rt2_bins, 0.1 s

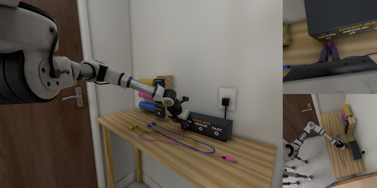R 863 -87 45, 58 -12 -80, -18 -98 2, 12. Base. Camera 190 -326 345, 77 62 -16, 62 -78 -4

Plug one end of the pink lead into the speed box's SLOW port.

0 130 128 128 128 128 128 254 128 128 128
